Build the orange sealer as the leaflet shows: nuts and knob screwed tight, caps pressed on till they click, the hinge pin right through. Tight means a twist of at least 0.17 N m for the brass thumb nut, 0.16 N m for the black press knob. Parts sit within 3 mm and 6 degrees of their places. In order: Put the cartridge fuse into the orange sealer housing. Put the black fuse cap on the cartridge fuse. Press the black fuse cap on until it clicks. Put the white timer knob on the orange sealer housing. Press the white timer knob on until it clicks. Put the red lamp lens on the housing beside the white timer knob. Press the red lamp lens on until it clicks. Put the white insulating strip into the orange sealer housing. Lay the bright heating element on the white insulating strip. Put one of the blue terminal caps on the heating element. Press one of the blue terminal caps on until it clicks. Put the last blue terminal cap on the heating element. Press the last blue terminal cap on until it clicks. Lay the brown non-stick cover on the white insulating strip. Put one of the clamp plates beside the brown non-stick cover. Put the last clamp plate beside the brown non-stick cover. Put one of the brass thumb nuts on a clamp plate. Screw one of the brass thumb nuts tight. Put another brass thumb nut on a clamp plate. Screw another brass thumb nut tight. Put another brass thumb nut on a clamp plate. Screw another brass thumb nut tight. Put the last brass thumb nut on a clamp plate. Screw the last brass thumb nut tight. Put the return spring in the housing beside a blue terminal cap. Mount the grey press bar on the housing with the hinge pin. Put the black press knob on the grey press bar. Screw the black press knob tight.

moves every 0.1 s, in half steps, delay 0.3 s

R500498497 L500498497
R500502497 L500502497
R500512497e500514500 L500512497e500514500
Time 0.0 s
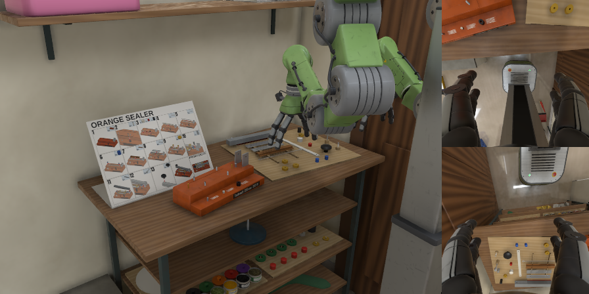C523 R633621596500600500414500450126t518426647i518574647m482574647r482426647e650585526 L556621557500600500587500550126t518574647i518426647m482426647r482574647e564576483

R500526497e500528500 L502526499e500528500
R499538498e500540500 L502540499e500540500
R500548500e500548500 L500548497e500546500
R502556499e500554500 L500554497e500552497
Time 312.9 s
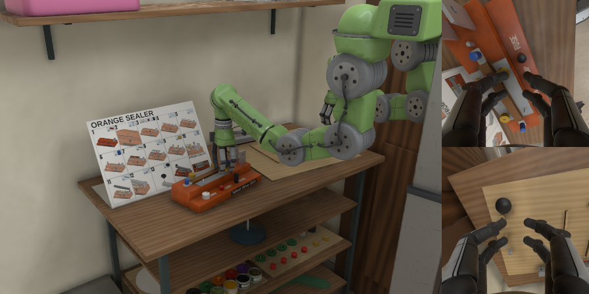C523 R616644659500600500407500464028t518478646i518522646m482522647r482478647e643605590 L501654576500600500542500409024t519520647i518480646m482479647r482521647e554614526

L512504493500392500500
L509502495500424500500
hold
L502500499500494500500
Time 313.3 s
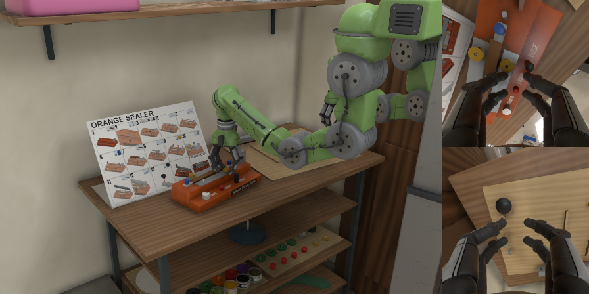C523 R616644659500600500407500464028t518478646i518522646m482522647r482478647e643605590 L503654574500600500595500468024t519520647i518480646m482479647r482520647e556616524

hold
hold
hold
hold
hold
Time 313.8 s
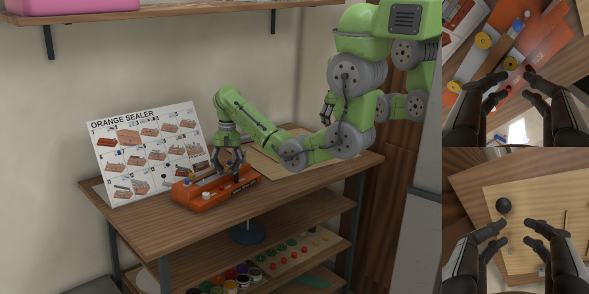C523 R616644659500600500407500464028t518478646i518522646m482522647r482478647e643605590 L504654574500600500600500492024t519520647i518480646m482480647r482520647e556618524

L502498499
hold
Le503488495
hold
Le503488495
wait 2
L502498499501504502500t500495500i500504500m500504500r500495500
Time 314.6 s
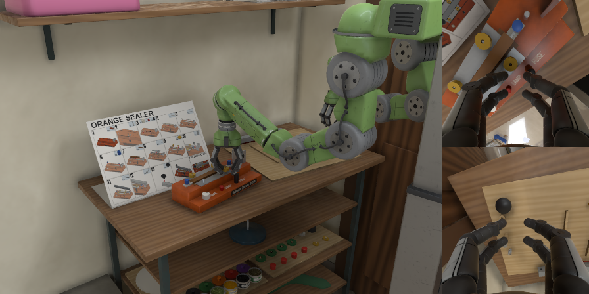C523 R616644659500600500407500464028t518478646i518522646m482522647r482478647e643605590 L504654574500600500600500491024t519520647i518480646m482480647r482520647e556617524

L500500497500508500500i500505500m500505500
L500502497500510500500t500495500m500505500r500495500
L499504498502510499500t500498499i500503499m500503499r500497499
L500506500502510499500t500494498i500507497m500508497r500492497
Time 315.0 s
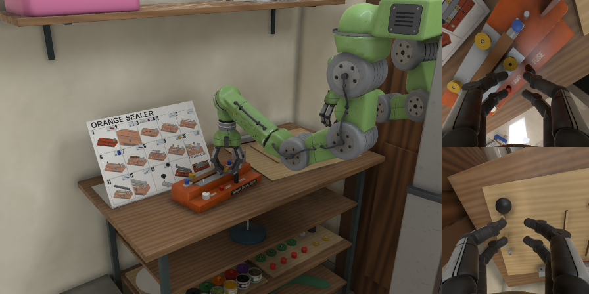C523 R616644659500600500407500464028t518478646i518522646m482522647r482478647e643605590 L504654574500600500600500490023t519519647i518480647m482480647r482520647e557617524

L499506498500516500500t500499500i500501500m500502500r500499500
L496506501500554500500t500501501i500501501m500500501
L492504503500596500500
L495504509500620500500
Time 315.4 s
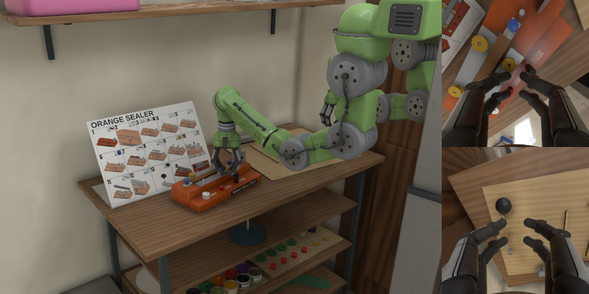C523 R616644659500600500407500464028t518478646i518522646m482522647r482478647e643605590 L503655574500600500599500483012t519513646i518485646m482486646r482514646e556617523

L497506515500626500500i500501501
L505506522499626498500i500501501
L511504524499626498500
L510500523500626500500i500493503
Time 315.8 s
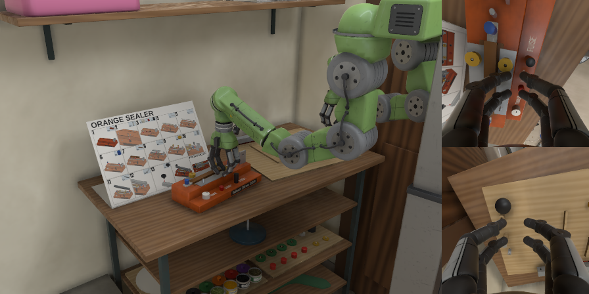C523 R616644658500600500407500464028t518478646i518522646m482522647r482478647e643605590 L500655573499600500575501433013t519514647i518485646m482486647r482514646e555615524

L508502517500626500500i500491504
L507502512500626500500i500490504
L507500509500624500500i500491503
L515500509500624500500i500499500
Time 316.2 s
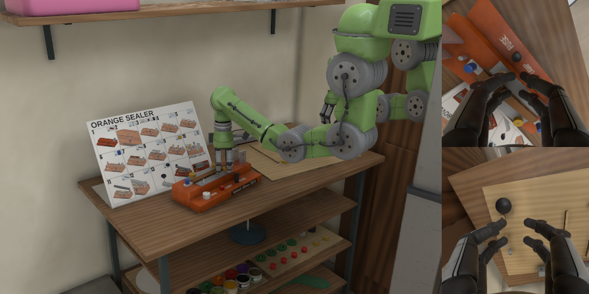C523 R617644659500600500407500464028t518478646i518522646m482522647r482478647e643605590 L501656578500600500495500400005t519514647i518493645m482486647r482514647e555611525

L523500507500624500500i500502499m500493503
L528498500500624500500i500503498m500489504
L529498495499624498500m500485505
L526502487499624498500m500483505
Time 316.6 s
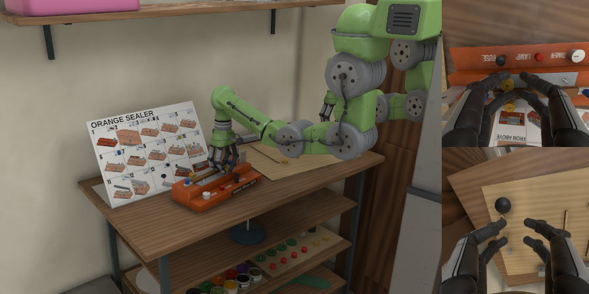C523 R616644659500600500407500464028t518478646i518522646m482522647r482478647e643605590 L500656581500600500419500441015t519514647i518483648m482494644r482514647e555608527

L517502489500624500500m500489503
L513506487499624498500m500501500r500494499
L512506486499624498500m500505499r500492498
L510502484500624500500r500493498
